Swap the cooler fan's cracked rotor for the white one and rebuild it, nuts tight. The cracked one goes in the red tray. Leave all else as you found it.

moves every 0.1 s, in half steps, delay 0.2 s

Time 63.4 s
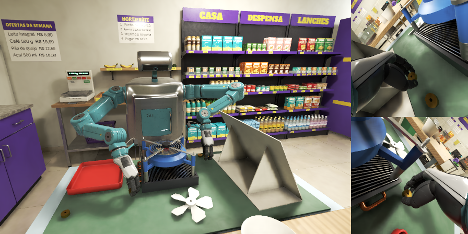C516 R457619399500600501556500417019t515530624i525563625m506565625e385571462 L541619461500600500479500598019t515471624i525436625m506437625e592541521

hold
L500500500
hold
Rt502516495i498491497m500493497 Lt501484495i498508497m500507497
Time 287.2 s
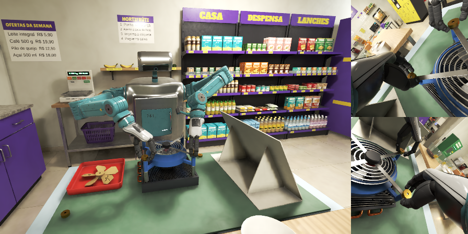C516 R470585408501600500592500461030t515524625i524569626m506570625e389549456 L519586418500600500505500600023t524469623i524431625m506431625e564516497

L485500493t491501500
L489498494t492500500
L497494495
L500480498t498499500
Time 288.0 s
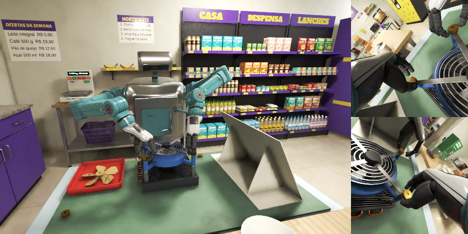C516 R470585407501600500592500461030t515524625i524569626m506570625e389549456 L517581416500600500505500600028t511474624i524431625m506431625e563514497

L506500501t503502501
Lt502501501
Lm501499500
Lt501500500
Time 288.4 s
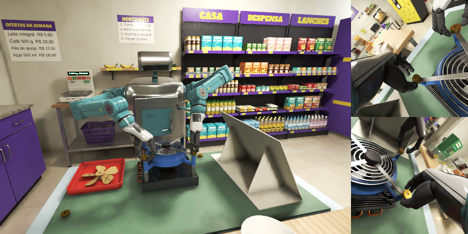C516 R470585407501600500592500461030t515524625i524569626m506570625e389549456 L519580417500600500505500600030t514476625i524431625m506431625e564514498

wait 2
L498502502
L498506502
L498520502
L500534500
L500526500
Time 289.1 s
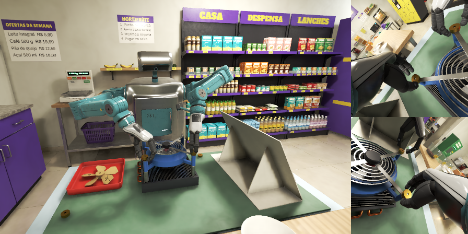C516 R470585408501600500592500461030t515524625i524569626m506570625e389549456 L519582418500600500505500600030t515476624i524431625m507430625e564515498

L500510500
hold
hold
hold
hold
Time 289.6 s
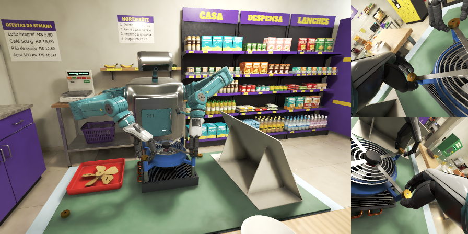C516 R470585407501600500592500461030t515524625i524569626m506570625e389549456 L519586418500600500505500600030t515476624i524431625m507430625e564517497

hold
R521502509 L514500483500498498500
R540502513500500502500 L526500467e491506492
R545502501 L521500460
R540500486 L505500458t500495499
R527500471t498506499 L483502464t501493499
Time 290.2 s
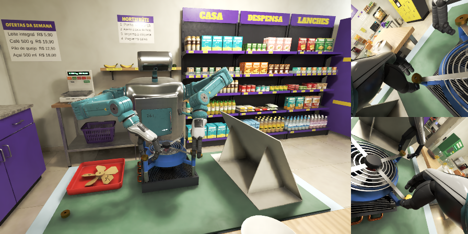C516 R476586409499600500592501461035t517519625i524569626m506570625e394549455 L523585413501600501504499600035t514481625i524431625m507430625e563518495

R510498461t496507498 L466502476t503492499
R490498459t493514497 L458500495t505493500
R473498464t490519497 L458502513t508497500
R460498477t487521497 L473504529t508503501
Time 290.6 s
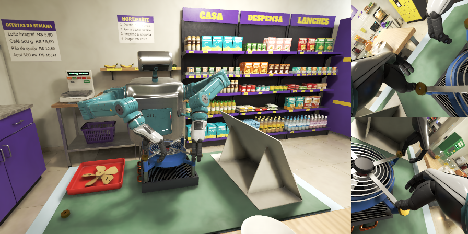C516 R479586405499600502592501461043t529511625i524569626m506570625e400549454 L518585408501600500504500600024t510470623i524431625m507430625e558520491

R455500490t481516498 L490506537t507508502
R459502508t479503500 L513506534t503512503e524482522
R476504527t479491502 L527504528t499516503
R497502532t482481505 L527504526t494517503
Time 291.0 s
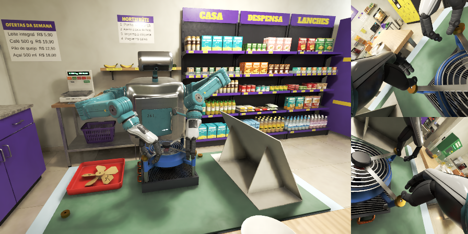C516 R474585404501600500592499461006t520548617i524569626m506570625e395549455 L516585413500600500504500600018t524464622i524431625m507430625e560517494

R513500527t486472508 L519504525t491519504
R522500513t491466508e515492497 Lt489515502
R524504493t495465507 Lt493502500
R514506474t502467505 Lt496494499
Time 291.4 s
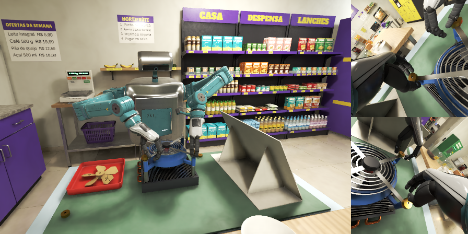C516 R478585409500600499592500462013t503541619i524569626m506570625e395549455 L520585417501600500504500600037t518483626i524431625m507430625e564516497

R502508464t504471503 Lt499493499
R481510463t506475502 Lt500495499
R463510472t504479501
R450510487t501480501
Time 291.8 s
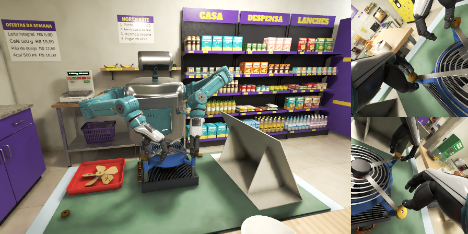C516 R481585403500600500592500462031t512524624i524569626m506570625e401548454 L520586418501600500504500600031t515477624i524431625m507430625e563516497

R449508507t502479501
R469502528
R489500534t502510500
R491502525t501518500 L502502500
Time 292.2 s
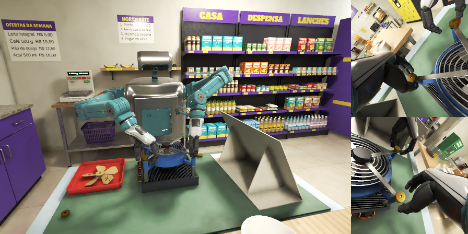C516 R472586404500600500592500461049t514505625i524569626m506570625e394549455 L519585417501600500504500600030t515476624i524431625m507430625e563516497

R487500514t501517500
R490498506t500509499
hold
hold
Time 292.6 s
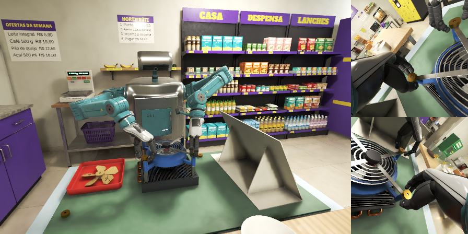C516 R470586408500600500592500461031t515523625i524569626m506570625e390550456 L519586418501600500504500600030t515476624i524431625m507430625e563516497

hold
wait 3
R519500506
R539500510e524492493
R547500502t500501500
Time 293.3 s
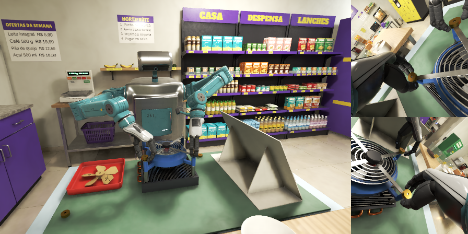C516 R471586408500600500592500461031t515524624i524569626m506570625e391550456 L519586418501600500504500600030t515476624i524431625m507430625e563516497

R541500488
R528500473t499509499
R510500461t497510499
R488500461t494508499
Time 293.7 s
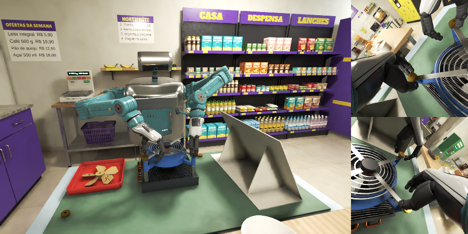C516 R480586407500600501592501461033t520521625i524569626m506570625e398549454 L519585418501600500504500600030t515476624i524431625m507430625e564516497

R470500469t492503499
R460504487500500500500t493498500
R459504508t496495501
R474502527t499493502
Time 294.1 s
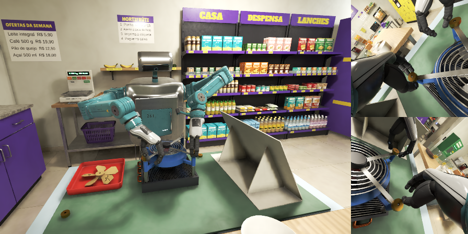C516 R475585401500600500592500461022t513532623i524569626m506570625e399549454 L519586418501600500504500600030t515476624i524431625m507430625e564516497

R490500537t501493502
R510500537t505493501
R528500531t508496501
R540500513t510501500e524492495
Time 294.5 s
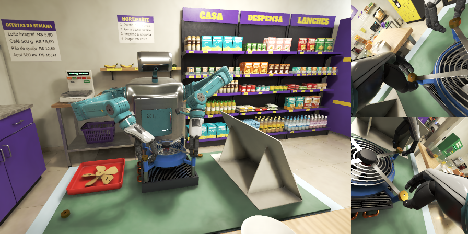C516 R472586407500600500592500461033t507521624i524569626m506570625e392550455 L519586417501600500504500600030t515476624i524431625m507430625e564516497

R542500493t509507500
R530500474t505511499
R512500462t500512499
R488500463t496509499
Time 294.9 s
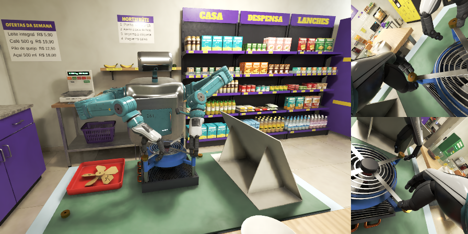C516 R479586407500600501592501461035t522519625i524569626m506570625e398549454 L519586418501600500504500600030t515476624i524431625m507430625e564516497

R470500469t493505499
R462504488t492499500
R459504508t493494501
R470504526t495490502
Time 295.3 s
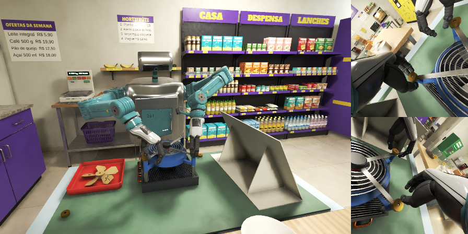C516 R476585401500600500592500461019t517535622i524569626m506570625e399549454 L519586418501600500504500600030t515476624i524431625m507430625e564516497

R480504537t498484503
R485506534t503479504
R482506525t508475506
R486510517t511473506
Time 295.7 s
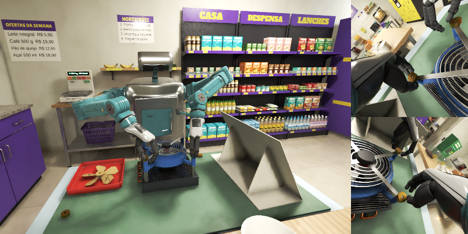C516 R472584405501600499592499461014t504540619i524569626m506570625e392549455 L519586417501600500504500600030t515476624i524431625m507430625e564516497

Rt512485503
Rt504502500
Rt500509499
hold
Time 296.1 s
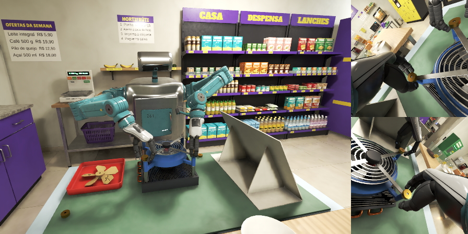C516 R470586407500600500592500461039t517515625i524569626m506570625e390550456 L519586418501600500504500600030t515476624i524431625m507430625e564516497

Rt499505499
hold
hold
R521500509
R540500513
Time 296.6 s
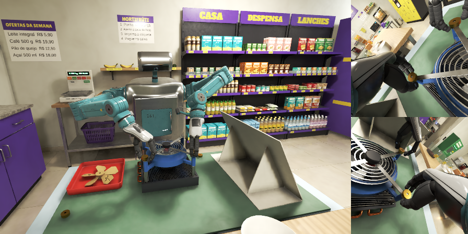C516 R470586407500600500592500461030t515524624i524569626m506570625e390550456 L519586418501600500504500600030t515476624i524431625m507430625e564516497

R546500504e534492493
R541498488t500505500
R526498473t498509499
R510500461t496510499
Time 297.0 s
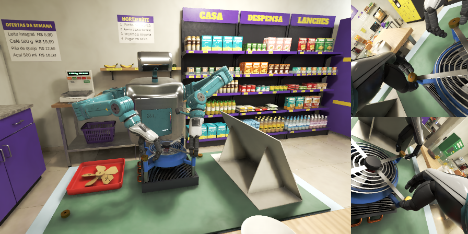C516 R477586409500600501592500461037t517517625i524569626m506570625e396549454 L519585418501600500504500600030t515476624i524431625m507430625e564516497

R488500461t494508499
R468502467t491504499
R461504490t494499500
R463502510t496496501
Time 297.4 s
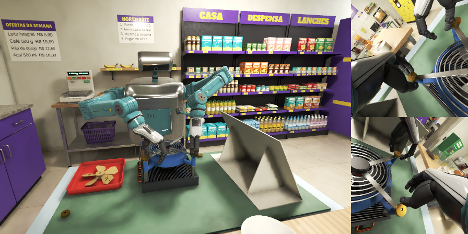C516 R478585402500600501592500461023t517531623i524569626m506570625e400549454 L519586418501600500504500600030t515476624i524431625m507430625e564516497

R474500527t499493501
R486502536t502489502
R510502537t505490502
R530500531t509493502
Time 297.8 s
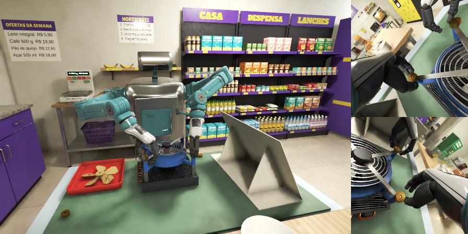C516 R472585404500600500592500461024t507530623i524569626m506570625e392550455 L519586417501600500504500600030t515476624i524431625m507430625e564516497

R540500513t510500501
R540500494t509506500e534490493
R530500476t504510499
R512498462t500512499
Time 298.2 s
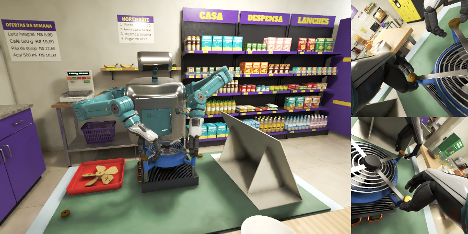C516 R477586409500600501592501461041t517513626i524569626m506570625e396549454 L519585418501600500504500600030t515476624i524431625m507430625e564516497

R490498461t496510499
R470500467t493509499
R462504488t491501499
R459504508t491495500
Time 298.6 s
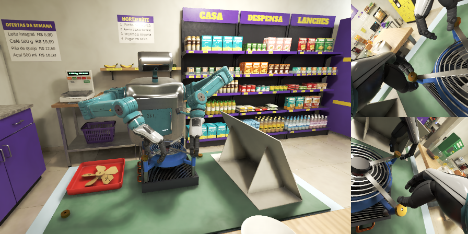C516 R479585402500600500592500461024t523530624i524569626m506570625e400548454 L519586418501600500504500600030t515476624i524431625m507430625e564516497

R468504526t491489502
R480506537t495484504
R483508531t500478505
R483510523t506474506
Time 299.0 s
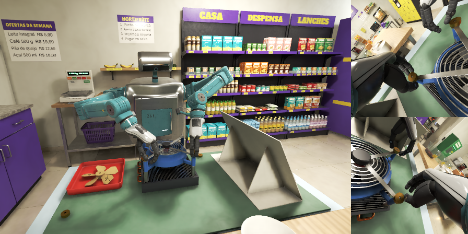C516 R473585404501600499592499461012t509543619i524569626m506570625e393549455 L519586417501600500504500600030t515476624i524431625m507430625e564516497

R486514515t509472506
Rt512479504
Rt505500501
Rt501509500
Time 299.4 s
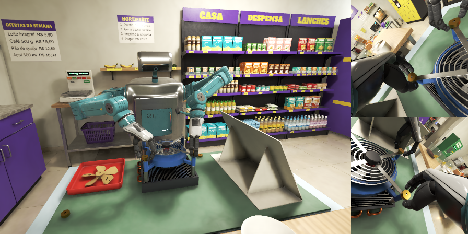C516 R470586407500600500592500461038t512517625i524569626m506570625e389550456 L519586418501600500504500600030t515476624i524431625m507430625e564516497

Rt499510499
Rt499506499
hold
hold
